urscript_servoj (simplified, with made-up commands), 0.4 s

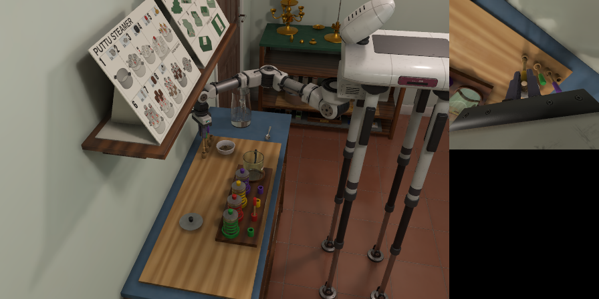R joints 34 95 -92 78 96 -89 0, 839 58 934, 0 0 -100, 70 -71 0, 13. Torso joints 647. Base. Camera 353 1681 2113, 18 -78 -60, -98 -21 -2
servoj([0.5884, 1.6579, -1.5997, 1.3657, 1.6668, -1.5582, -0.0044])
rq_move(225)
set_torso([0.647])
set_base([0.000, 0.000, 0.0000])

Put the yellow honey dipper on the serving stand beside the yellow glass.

servoj([0.5934, 1.7445, -1.5439, 1.5322, 1.7491, -1.6028, 0.1641])
rq_move(236)
